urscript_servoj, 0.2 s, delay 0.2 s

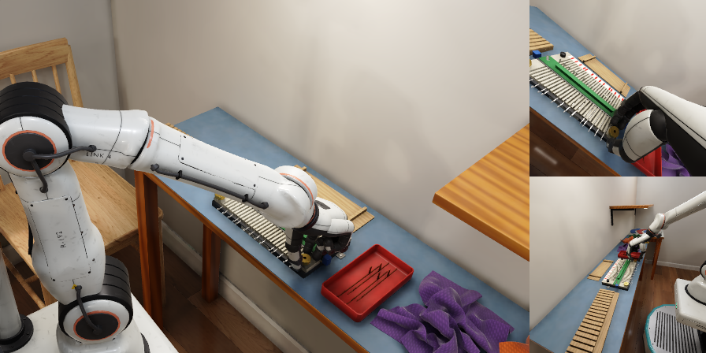R joints 24 -14 135 28 39 -71, 485 -86 47, 0 0 -100, 98 17 0, 30, tips 21 41 177, 33 92 178, 9 92 178, -14 57 94, -31 56 84. Torso joints 339. Base. Camera -182 -648 936, 53 57 -62, 77 -63 8
servoj([0.4154, -0.2471, 2.3487, 0.4813, 0.6792, -1.2342])
rq_move(200)
set_thumb([0.021, 0.041, 0.177])
set_index([0.033, 0.092, 0.178])
set_middle([0.009, 0.092, 0.178])
set_ring([-0.014, 0.057, 0.094])
set_little([-0.031, 0.056, 0.084])
set_torso([0.339])
set_base([0.000, 0.000, 0.0000])

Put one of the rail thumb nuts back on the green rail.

servoj([0.4150, -0.2478, 2.3560, 0.4915, 0.6703, -1.2402])
rq_move(212)
set_thumb([0.021, 0.047, 0.177])
set_index([0.033, 0.086, 0.178])
set_middle([0.009, 0.086, 0.178])
set_little([-0.030, 0.056, 0.083])
